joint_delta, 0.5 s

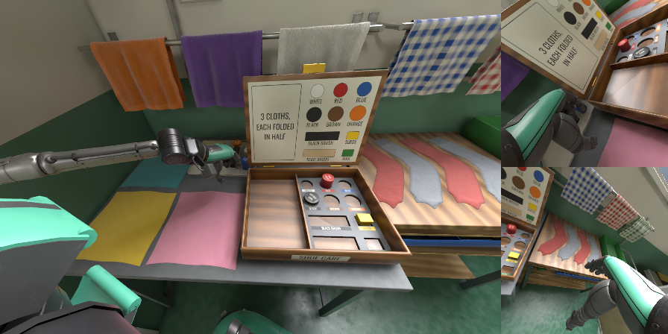R joints 50 113 -18 122 105 -69 24, 404 -377 339, 0 0 -100, 100 0 0, 96, tips 15 -12 123, 21 106 124, 4 106 125, -13 107 122, -28 104 102. L joints 85 94 -90 131 55 -39 33, 454 292 108, 16 1 -99, -93 33 -15, 36, tips 15 -12 124, 15 -82 125, 7 -43 74, -10 -41 66, -21 -39 60. Torso joints 233. Base. Head 26 35. Camera 138 38 491, 65 36 -67, 43 -90 -6

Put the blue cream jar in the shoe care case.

R500500499500500500500500 L485408522267775580160501t500500500i500500500m500500500l500500500 B500500500
